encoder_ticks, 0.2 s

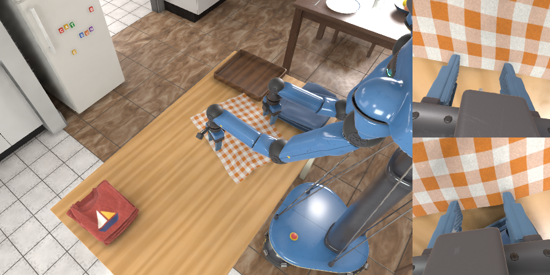R joints -19 12 95 0 -107 -44, 481 -76 33, 0 0 -100, 89 -46 1, 57. L joints 1 28 71 0 -98 -114, 606 221 34, 1 0 -100, -92 40 -1, 56. Torso joints 703. Base. Camera 94 893 1213, 38 -46 -80, -79 -62 -2
1828,2179,3134,2046,834,1553,57,2055,2369,2853,2048,929,746,56,703,0,0,2048

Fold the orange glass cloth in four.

1831,2180,3111,2048,855,1551,57,2054,2372,2824,2048,954,748,56,703,0,0,2048
